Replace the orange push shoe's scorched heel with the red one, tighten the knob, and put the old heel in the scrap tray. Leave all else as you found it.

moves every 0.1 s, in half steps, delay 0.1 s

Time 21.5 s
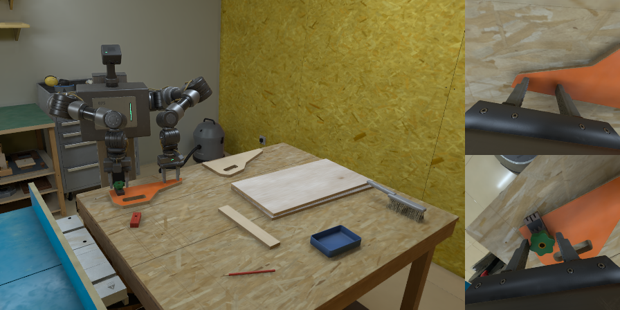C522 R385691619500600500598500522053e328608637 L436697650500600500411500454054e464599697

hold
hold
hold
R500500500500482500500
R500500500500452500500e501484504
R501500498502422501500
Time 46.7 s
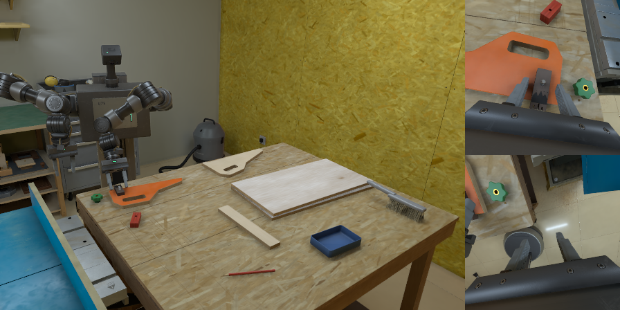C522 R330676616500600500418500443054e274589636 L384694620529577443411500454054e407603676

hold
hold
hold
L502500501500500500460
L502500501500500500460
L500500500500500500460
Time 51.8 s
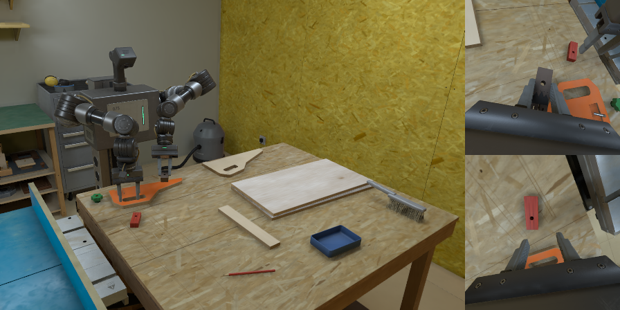C522 R410685574500600501402500478054e356603602 L435674616508577436401500488030e469590697

R529526472498530499500
R513518487498514499500
R503510497498504499500
hold
hold
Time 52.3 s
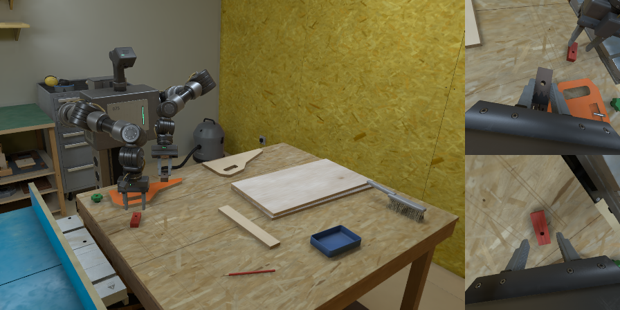C522 R413689570500600500400500492054e362608604 L435674616508577436401500488030e469590697

R501512498
R501526498
R501540498
R500544500
R500536500
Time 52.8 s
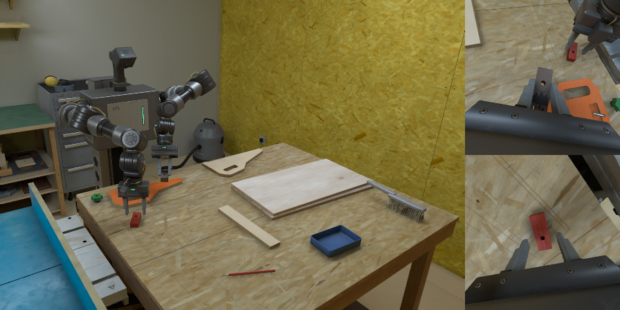C522 R414695570500600500400500492054e362611603 L435674616508577436401500488030e469590697

R500524500
hold
hold
R500500500
hold
hold
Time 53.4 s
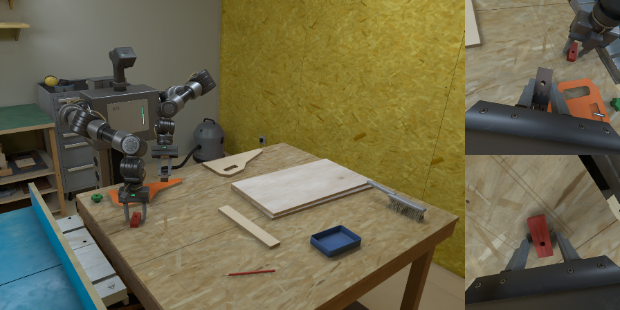C522 R413700570500600500400500492054e363615602 L435674616508577436401500488030e469590697

hold
R499498502500500500460
R500498500500500500460
R500500500500500500460
R500500500500500500460
R500500500500500500469
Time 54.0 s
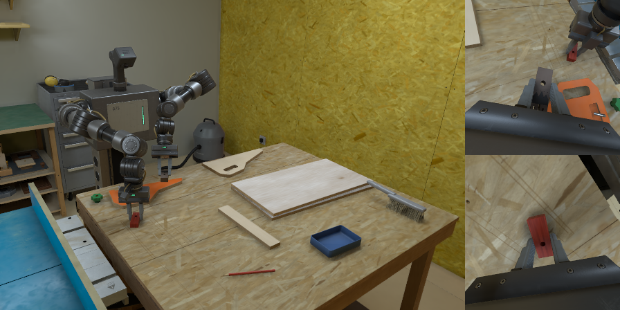C522 R414700570500600500400500492030e363615602 L435674616508577436401500488030e469590697

hold
R499488502 L500500506500498500500
R499468502 L502500520500494500500
R499450504500480500500 L501498540500490500500
R497442508500446500500 L501498564502482501500
R494438513500418500500e487436513 L504498582502476501500
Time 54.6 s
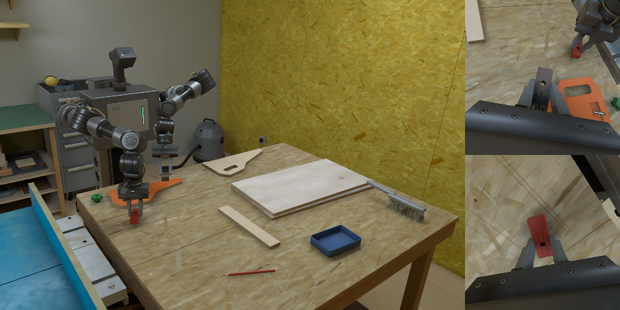C522 R413693570500600500402500481030e362608603 L435674622511577437402500482030e468587699

R488438517500404500500 L502498592503474499500
R483448526500400500500 L501504589501472498500
R477464537500398500500e460452499 L501516583501472498500e444468485
R469480548502396501500e450464491 L503524566501476498500e446480477
R464492555502398501500e446474486 L503524546501484498500e457494477
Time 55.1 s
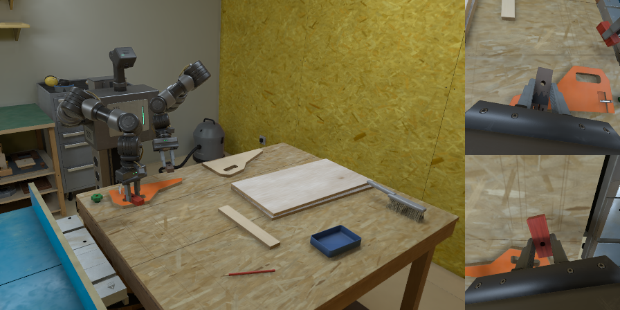C522 R410680576500600499447500415030e355595605 L435675643524577441408500461030e460580698

R465498560500398500500e448474491 L502520524500490500500e472502482
R463500564500398500500e454478493 L502514511
R463498566501396503500e456486491 L501508504
R463498564502396501500e463484496
R462500561502398501500
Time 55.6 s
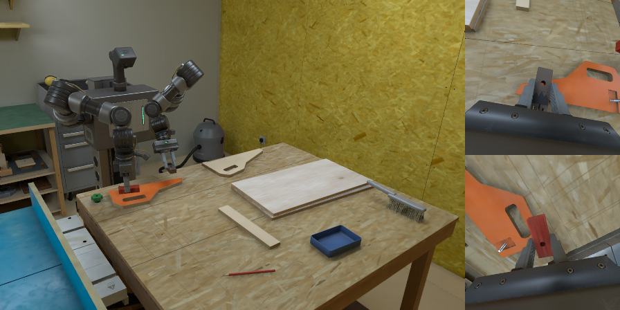C522 R399679594500600500549500413030e340587602 L436680649529577443411500454030e454580694

R462500561500398500500
R463500564500398500500
R463500566499398502500
R465506560501400503500e487482508
R467520552501402503500e494490504
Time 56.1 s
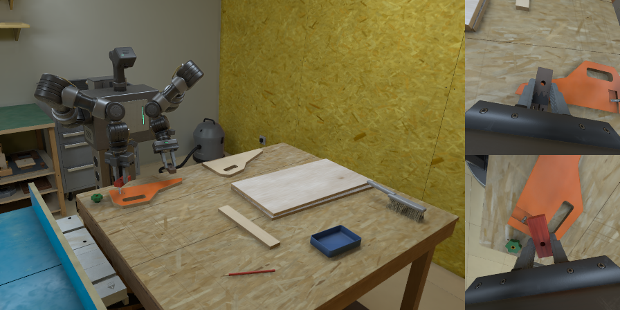C522 R390679610501600499598499480030e334582603 L436680649529577443411500454030e454580694

R475526542502416501500e498500499
R483524530502440501500
R490516516500464500500
R496510505
R499506502
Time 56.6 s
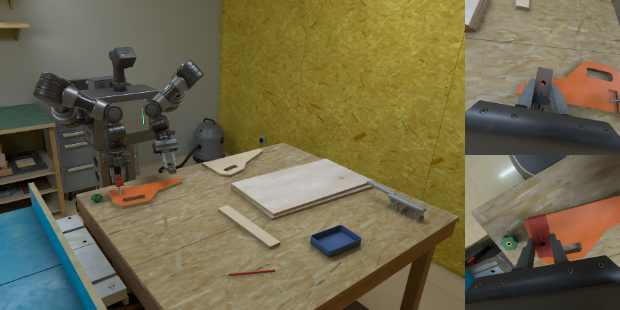C522 R384685620500600500589500546030e333582603 L436680649529577443411500454030e454580694

hold
hold
hold
R502502501
R503504499
R503506499500498500500
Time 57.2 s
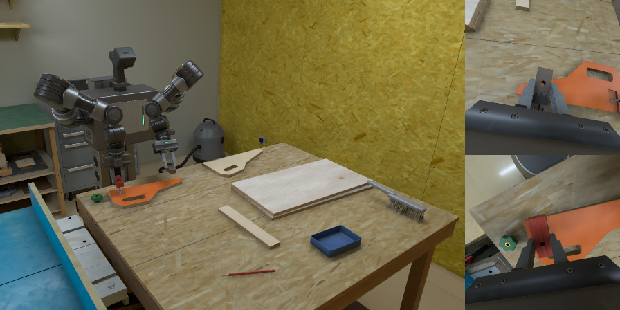C522 R384686620500600500589500546030e334583603 L436680649529577443411500454030e454580694

R502508501
R500510500500500500500
R500512500
R500516500
R499524502
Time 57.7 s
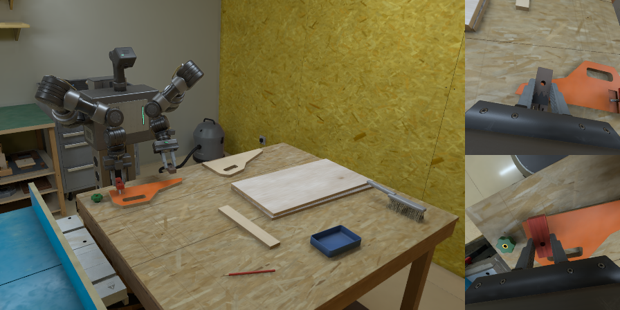C522 R384688620500600500589500546030e335584602 L436680649529577443411500454030e454580694

R499526502
R500524500
R500518500
R500514500
R500512500
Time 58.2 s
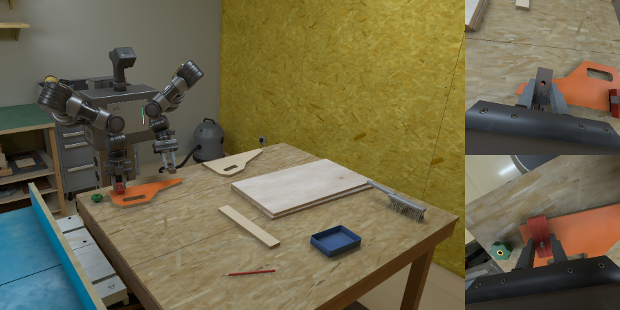C522 R384695620500600500589500546030e337589601 L436680649529577443411500454030e454580694

R500512500
R500508500
hold
hold
R500500500500500500524
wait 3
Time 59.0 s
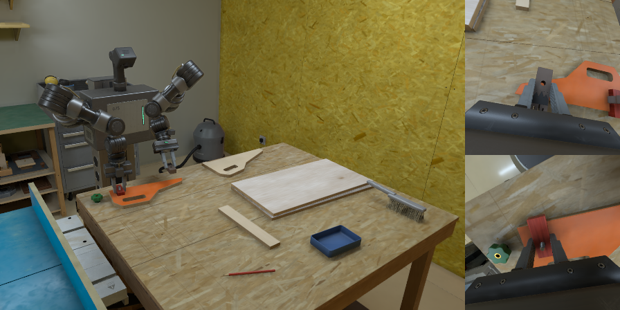C522 R384697620500600500589500546030e338591600 L436680649529577443411500454030e454580694

hold
hold
hold
hold
R499498502 L500502500
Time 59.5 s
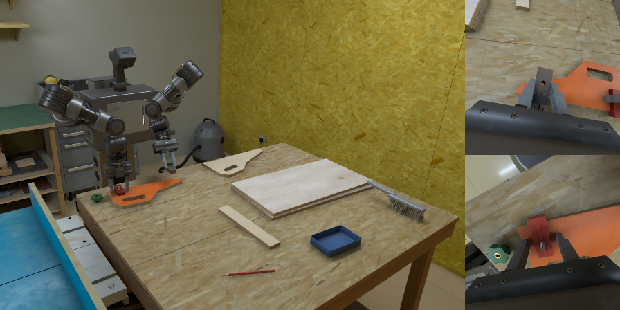C522 R384697620500600500589500546054e338591600 L436680649529577443411500454030e454580694

R499490502 L500512500
R500478500 L500522500
R500466500 L500530500
R496456499500504500500e482464515 L499532502
R482454490500522500500 L499524502
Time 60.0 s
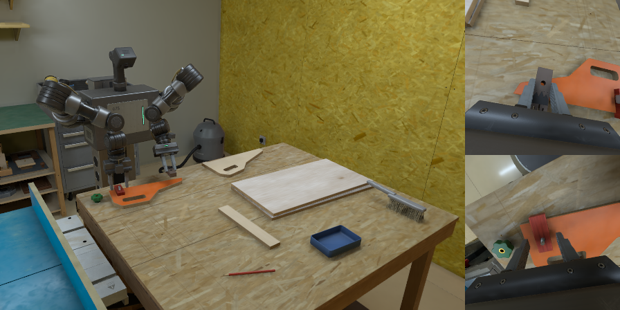C522 R384690619500600500589500545054e335586602 L436686649529577443411500454030e454585691

R463462477500542500500 L499512502
R445482464500556500500e425514479
R431502453500562500500e415538469
R433516454500562500500e419548470
R443522462500554500500e434544477
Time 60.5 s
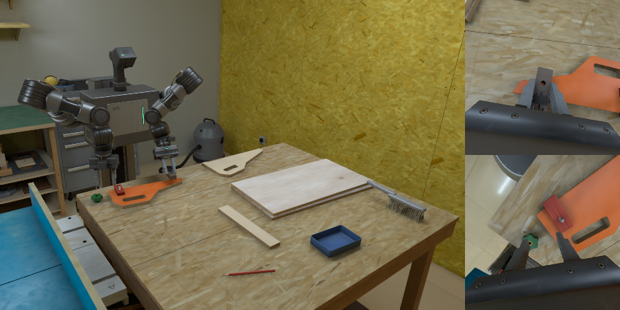C522 R371686611500600500600500503054e320587599 L436688649529577443411500454030e454586690

R462520474500538500500
R477516486500526500500
R489510494499512502500 L502500501
R497508497
hold
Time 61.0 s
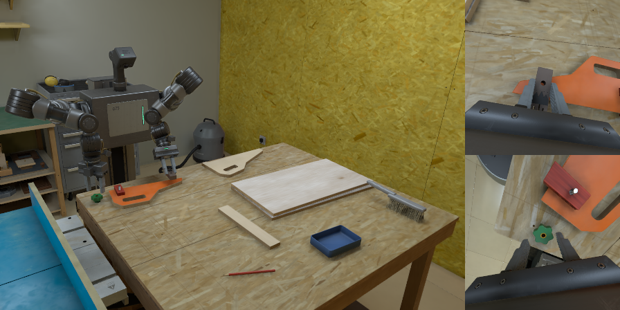C522 R364690606500600500597500476054e310595595 L436688649529577443411500454030e454586690

hold
hold
R501512503 L500508500
R503526503 L503520499
R502534501 L503526499
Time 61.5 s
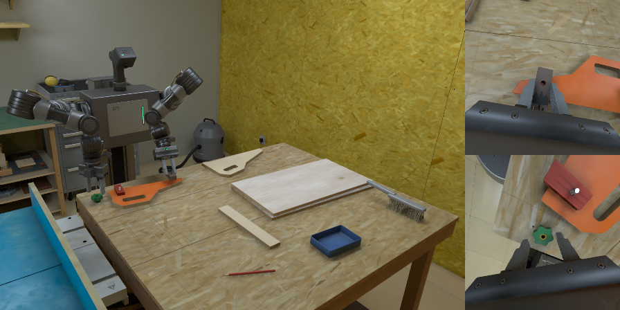C522 R364692606500600500597500476054e310595595 L436689649529577443411500454030e454587689

R501536498 L500526500
R500530500 L500520500
R499520502 L500514500
R499510502e498516495
hold
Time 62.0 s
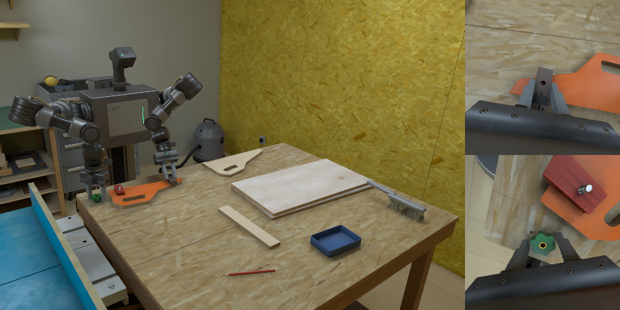C522 R364700606500600500597500476054e312602592 L436694649530576443411500454030e454593686

L501506503500500500500
hold
hold
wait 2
L502508501
hold
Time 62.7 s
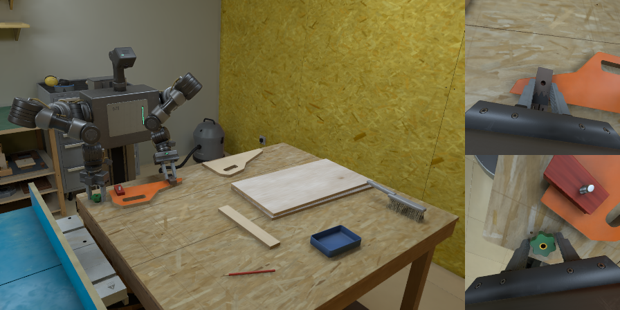C522 R364700606500600500597500476054e312602592 L436694649530576442411500454030e453593686

hold
R503500499500500500460 L502510501
R503500499500500500460
R502500501500500500460
R500500500500500500460
R501500498500500500490
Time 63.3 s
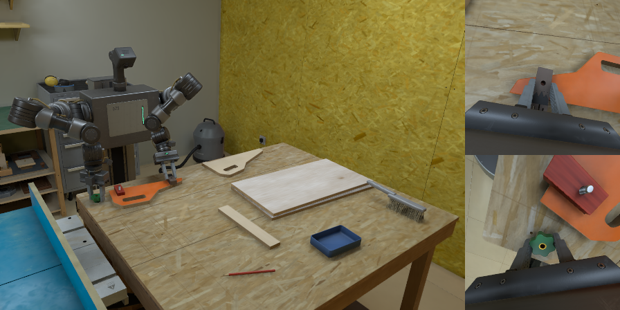C522 R364700606500600500597500476042e312602592 L436694649530576442411500454030e453593686

R501500498500500500490
R502496501500500500490
R502480501
R503460499500496500500
R508438503500480500500
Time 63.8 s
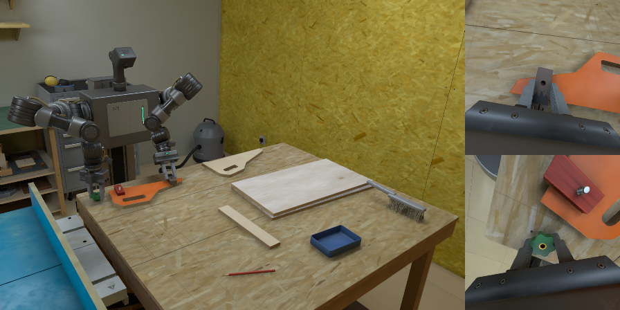C522 R364697606500600499597499477041e311601592 L436694649530576443411500454030e453593686

R518426510502460501500
R540430524501442503500
R563448538499434502500e562450521
R575478547500436500500e582466520
R574504549500444500500 L502512501
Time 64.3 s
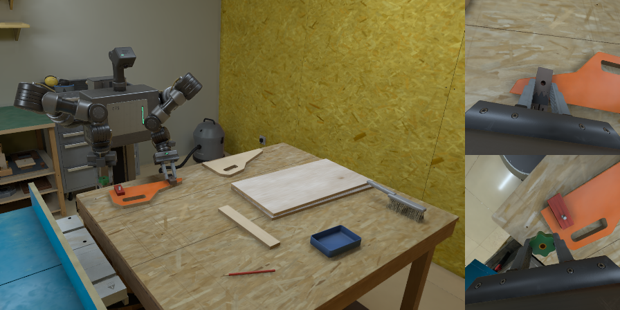C522 R376681614500600500596500527041e321588598 L436694649530576442411500454030e453593686

R557520536500458500500
R537520521500472500500
R516516508 L502510501
R506510502
hold
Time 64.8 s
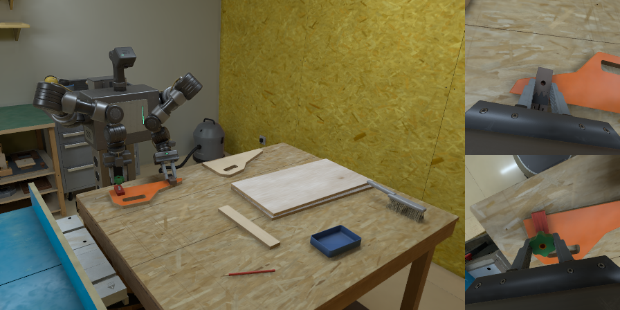C522 R384685619500600499588500548041e333589599 L436694649530576443411500454030e453593686

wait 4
R501502498
hold
R501500498
hold
hold
R503502499
R503504499
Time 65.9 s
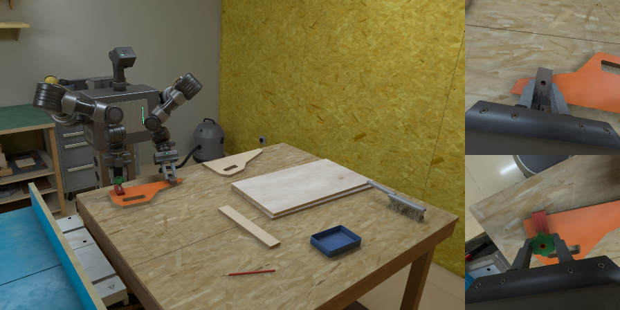C522 R384685619500600500588500548041e333590599 L436694649530576442411500454030e453593686

R500508500
R500510500
R500512500
R502512501
R502512501
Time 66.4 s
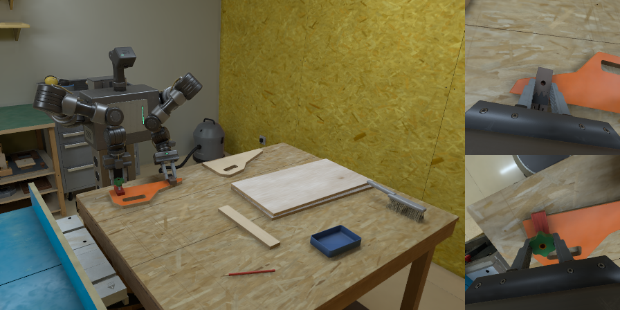C522 R384688619500600500588500548041e334592598 L436694649530576443411500454030e454593686

R503512499
R501512498
R500512500
R500510500
R501506498
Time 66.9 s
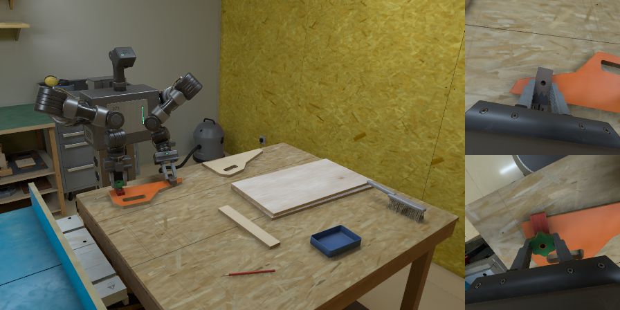C522 R384690619500600500588500548041e334593598 L436694649530576442411500454030e453593686

R501506498500498500500
hold
L500512500
hold
hold
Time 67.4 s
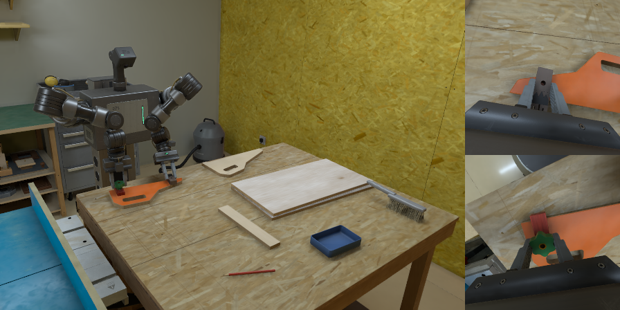C522 R384691619501600500587499549041e334594597 L436694649530576442411500454030e453593686

R501506498500502500500
R501506498500512500500
R503506499500550500500
R503506499500590500500e504504499
R503506499500608500500
R503506499500612500500
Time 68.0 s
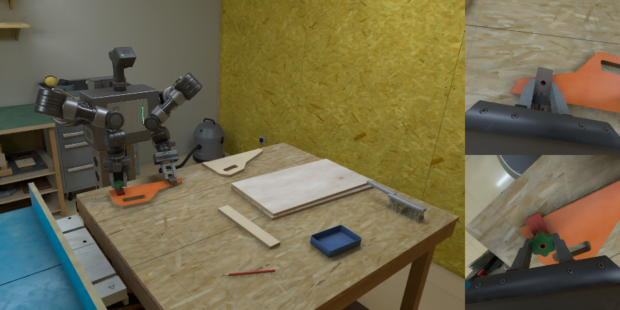C522 R384691619500600500599500516041e334594597 L436694649530576442411500454030e453593686

R503506499500614500500e501508496
R503506499502614501500 L500510500
R503506499501614498500
R503506499501614498500e499506497
R503506499501614498500
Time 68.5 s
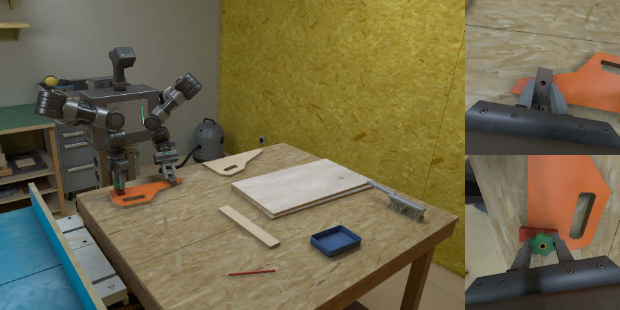C522 R385691619500600499564500423041e334596597 L436694649530576442411500454030e453593686

R503506499501614498500
R501506498501614498500 L502512501
R501506498501614498500e497508497
R501506498501614498500
R501506498501612498500
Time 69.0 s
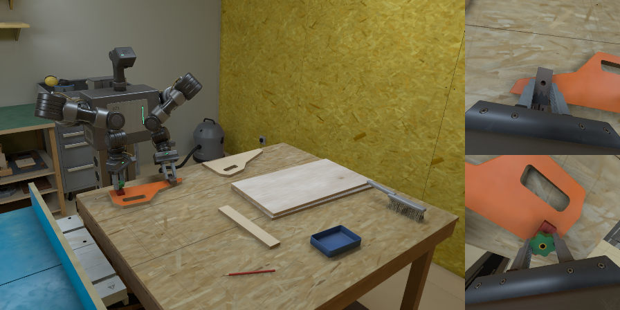C522 R385691619499600500456500410041e334598596 L436694649530576442411500454030e453593686

R501506498499614497500
R501506498499614497500e497506497
R501506498499614497500
R501506498499612497500
R501506498498614499500
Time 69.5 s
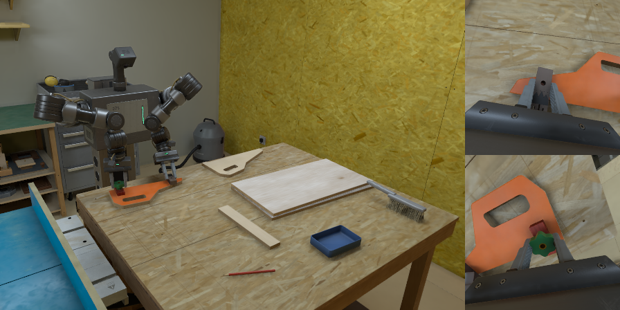C522 R384691619500600500401500483041e333599595 L436694649530576442411500454030e453593686

R501506498498614499500e499506497
R500506500498614499500e502488505
R500506500498614499500e504482508
R500506500498614499500
R500506500498612499500e501504498
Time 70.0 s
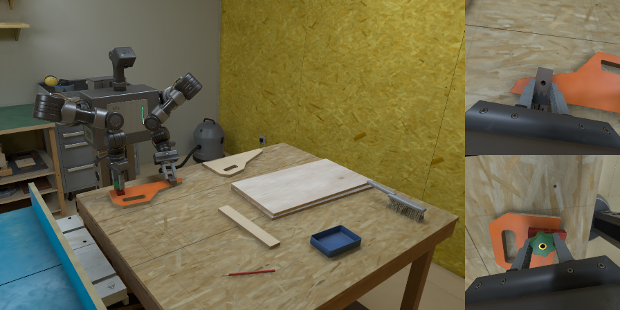C522 R384691619500600501445500583041e333598595 L436694649530576442411500454030e453593686

R500506500500612500500
R502506501500614500500e504504499
R502506501500614500500
R502506501500604500500
R502506501500566500500
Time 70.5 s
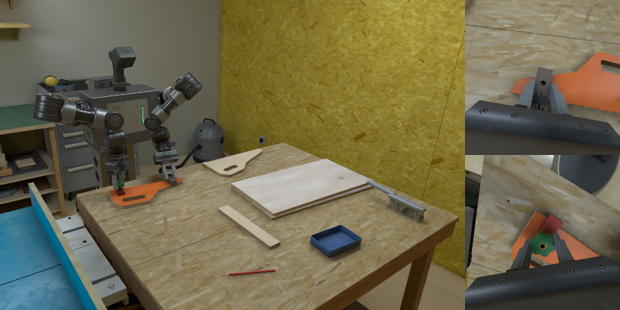C522 R384691619501600500534499594041e333599595 L436694649530576442411500454030e453593686

R501506498499526502500
hold
hold
R503500499500500500500
hold
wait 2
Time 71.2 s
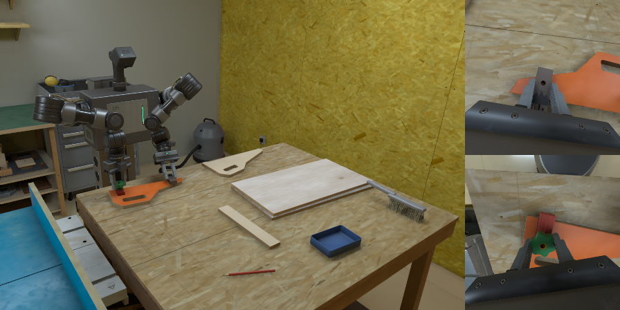C522 R384691619500600500560500580041e333600595 L436694649530576442411500454030e453593686

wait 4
R503500499500498500512
R503504499500492500500
R503506499499478502500
R501504498499442502500
R501502498500406500500
R501500498500390500500e497494501
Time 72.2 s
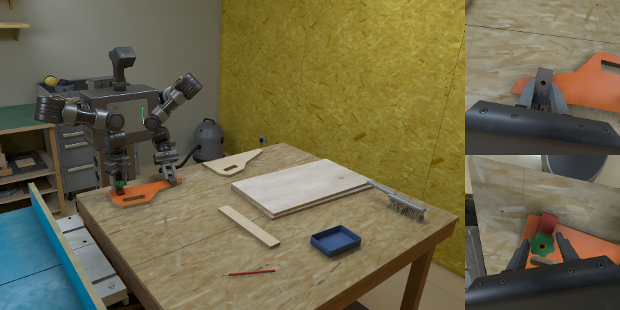C522 R384691619500600500542500591053e334600595 L436694649530576442411500454030e453593686

R503500499500388500500 L502510501
R503500499500388500500e502490505
R503500499500388500500
R500500500500386500500
R500500500500388500500e502490505
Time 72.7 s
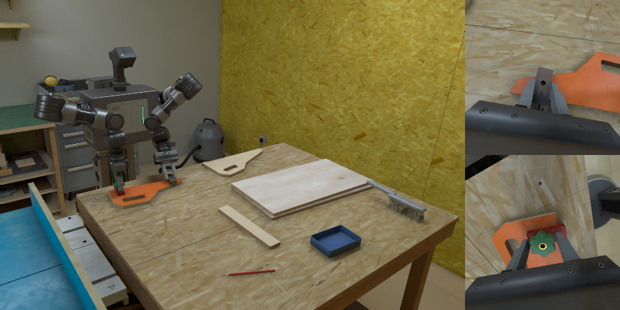C522 R385691619500600500443500582053e333598595 L436694649530576442411500454030e453593686

R501502498498388499500 L500512500
R503500499498388499500
R502500501499388502500
R501500498499388502500e505492504
R501502498500388500500
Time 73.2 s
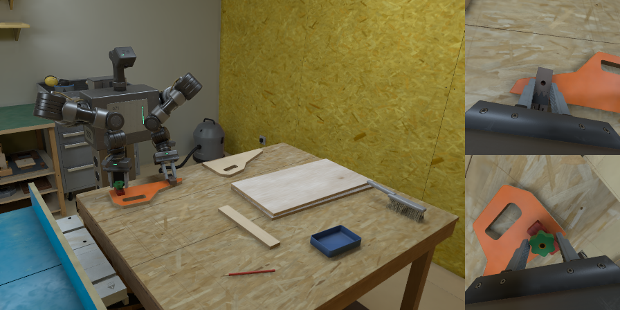C522 R385691619500600500402500482053e334596596 L436694649530576442411500454030e453593686

R501502498500388500500
R503500499500388500500e501492504
R503500499500388500500
R500500500500388500500 L502510501
R500500500500388500500e499494502
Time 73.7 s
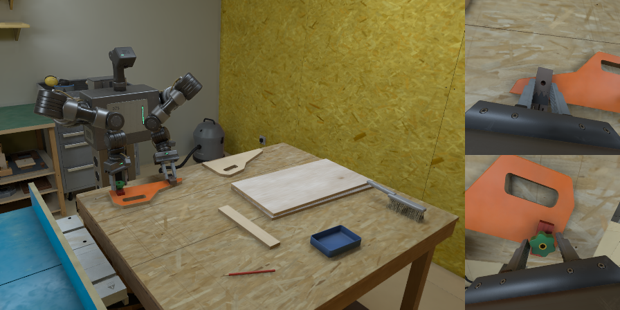C522 R385691619500600500466500406053e334595597 L436694649530576442411500454030e453593686

R501500498500386500500
R503500499499388502500e506488506
R503500499499388502500
R501500498500388500500 L500512500
R500500500500388500500
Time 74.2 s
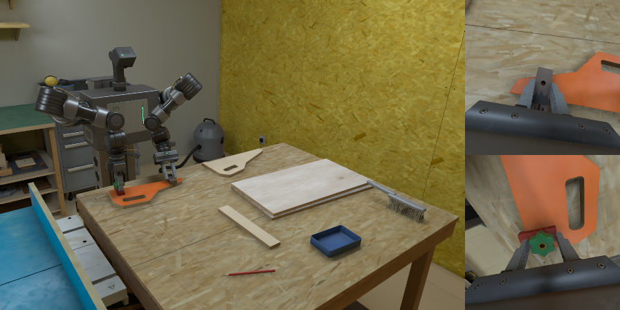C522 R385691619500600500556500417053e335593598 L436694649530576442411500454030e453593686

R500500500500390500500e502490505
R503500499500388500500
R503500499500388500500
R501502498499388502500
R501502498499396502500e504490506
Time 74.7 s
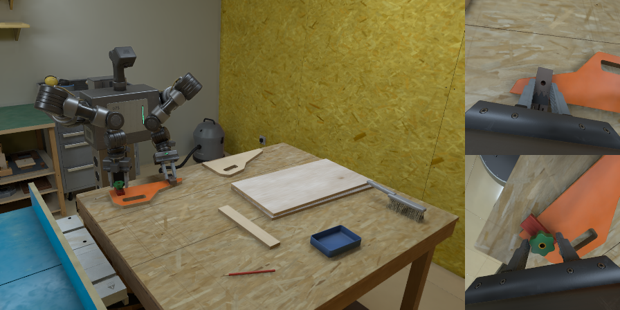C522 R385691619501600500600499507053e335592598 L436694649530576442411500454030e453593686

R501500498500436500500 L502510501
R502500501500478500500
hold
hold
R501500498502508501484
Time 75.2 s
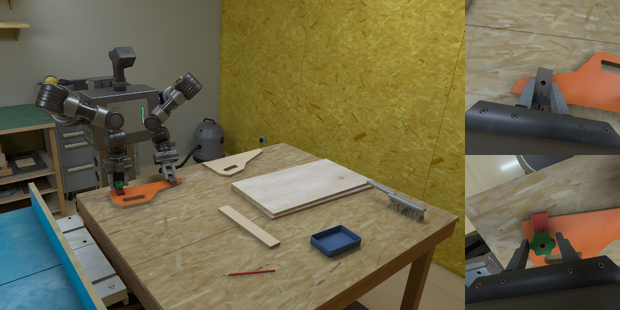C522 R385691619500600500584500554053e335590599 L436694649530576442411500454030e453593686

R501500498502524501500
R501500498500560500500
R502502501500592500500
R500502500500608500500e499504497
R500502500500612500500
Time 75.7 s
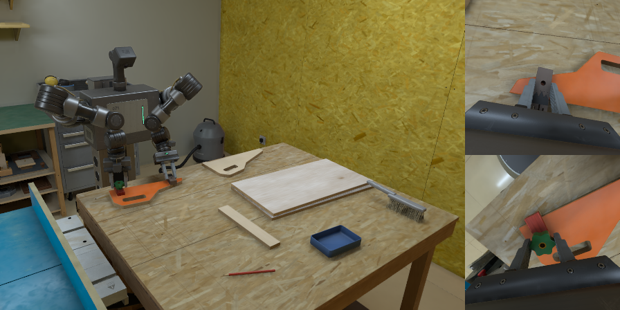C522 R384691619500600500600500505044e335592598 L436694649530576442411500454030e453593686

R500502500500612500492
R503502499500612500500
R503502499500612500500e502500501
R503502499500612500500
R503502499500610500500
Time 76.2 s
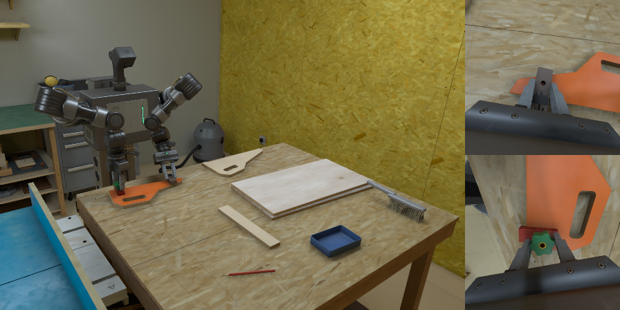C522 R384691619500600500555500416044e335593598 L436694649530576442411500454030e453593686

R503502499500612500500 L502512501
R503502499500614500500
R503502499500614500500e497504497
R503502499500612500500
R503502499500610500500
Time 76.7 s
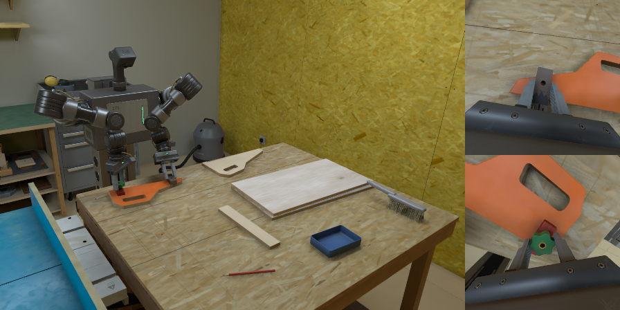C522 R384691619500600500464500407044e334595597 L436694649530576442411500454030e453593686

R503502499501612498500e495506496
R501502498500614500500
R501502498500612500500
R501502498498612499500e499504497
R501502498500612500500
